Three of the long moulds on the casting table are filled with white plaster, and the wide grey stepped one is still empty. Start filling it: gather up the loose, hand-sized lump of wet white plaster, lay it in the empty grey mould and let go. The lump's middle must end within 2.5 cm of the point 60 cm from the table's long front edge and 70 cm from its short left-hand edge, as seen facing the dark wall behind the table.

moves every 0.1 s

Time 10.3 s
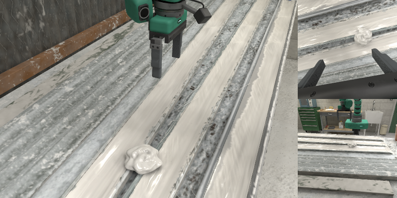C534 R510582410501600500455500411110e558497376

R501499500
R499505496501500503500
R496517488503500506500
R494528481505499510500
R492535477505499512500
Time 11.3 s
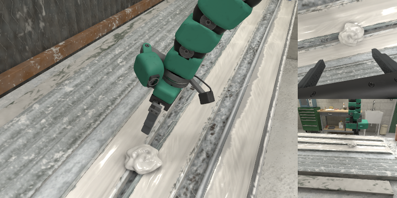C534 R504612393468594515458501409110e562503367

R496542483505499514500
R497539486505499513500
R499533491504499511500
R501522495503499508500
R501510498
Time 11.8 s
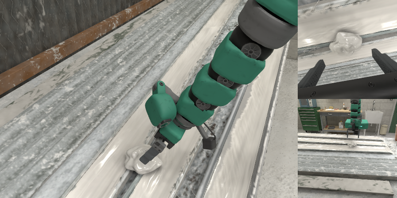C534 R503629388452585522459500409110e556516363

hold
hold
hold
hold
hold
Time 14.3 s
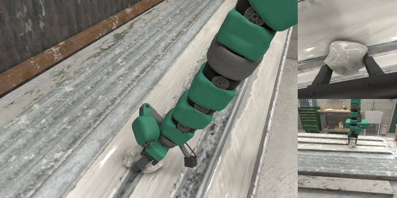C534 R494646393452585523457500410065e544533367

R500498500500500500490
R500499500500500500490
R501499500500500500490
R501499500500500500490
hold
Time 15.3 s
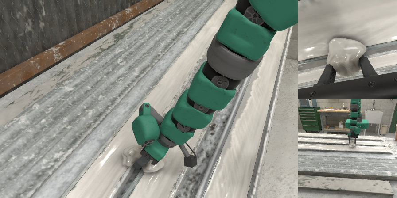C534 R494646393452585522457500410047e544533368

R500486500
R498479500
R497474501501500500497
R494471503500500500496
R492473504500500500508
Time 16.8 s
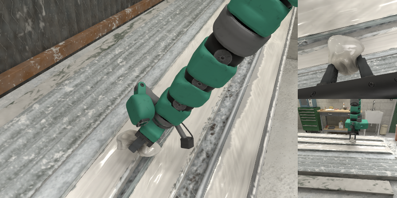C534 R491632394452585523457500410039e549522367

R474495514501501501500
R462495520501501502500
R459496521501501502500
R455494524502501503500
R454496524502501503500
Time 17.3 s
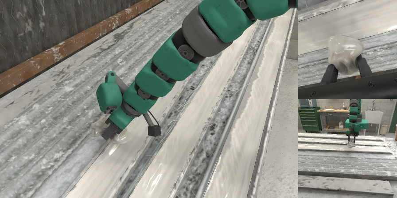C534 R470631406451583525455500411039e540528372

R453497524502502504500
R454499523502501504500
R454501523502501504500
R456504524503502503497
R455506524503502504496
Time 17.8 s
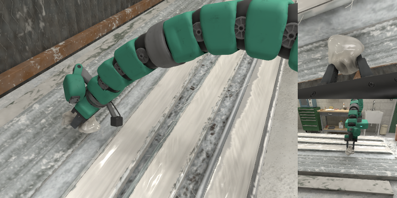C534 R446632419448581528452500412036e526544375

R457510524503501504509e472544505
R463516520503501503497e477547506
R471519515e483546507
R481516508
R491512505
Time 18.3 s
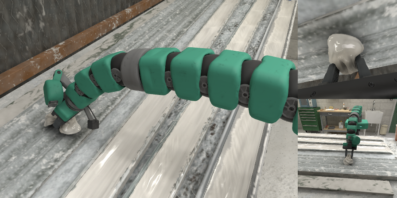C534 R431642427447580530451500413034e514567378

R496506500
R499501500
R500498499500499501500
hold
R501498500500500501500
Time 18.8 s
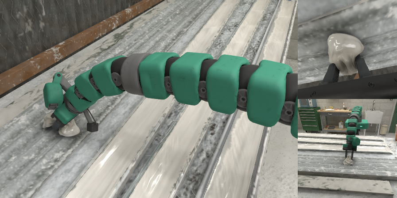C534 R430643428446579530452500412034e514570379

hold
hold
hold
hold
hold
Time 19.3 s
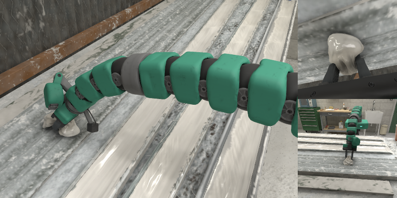C534 R430643428446578530452500412034e514569379

R501497500
hold
hold
hold
R501498500500500500540
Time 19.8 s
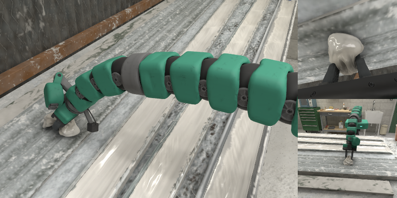C534 R430643428446578530452500412034e514569379

R501498500500500500540
R501498500500500500540
R501498499500500500540
R501498499500500500536
hold
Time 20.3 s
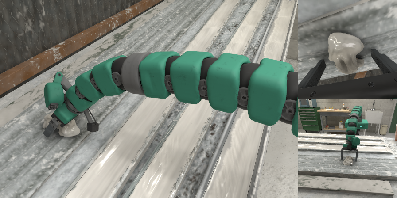C534 R430643428446579530452500412110e514569379

R500498500
hold
R504493498
R510482495
R516468493
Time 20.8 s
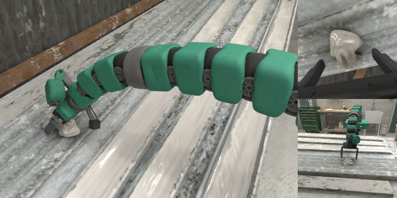C534 R432638427445578530452500412110e515564378

R523463489
R528460487
R532460484
R533463485
R532467485
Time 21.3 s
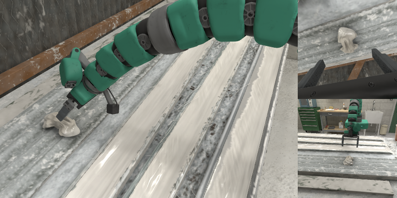C534 R447619419444577530452500412110e527537375

R526474489
R516486494
hold
hold
R501498499
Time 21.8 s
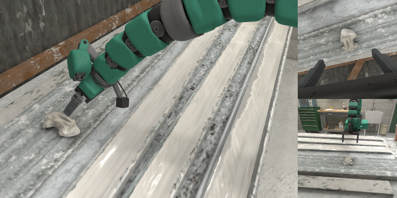C534 R452614417446578530452500412110e533528373

hold
hold
hold
hold
hold
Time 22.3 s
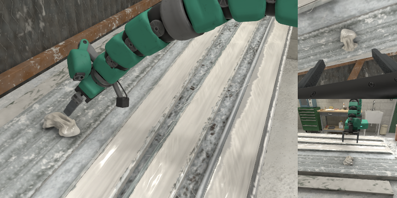C534 R452614417446579530452500412110e533528373

hold
hold
hold
hold
hold
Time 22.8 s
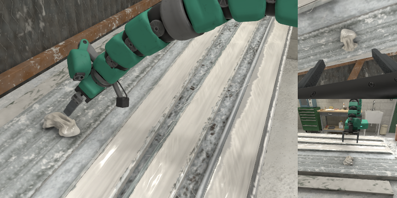C534 R452614417446579530452500412110e533528373

done
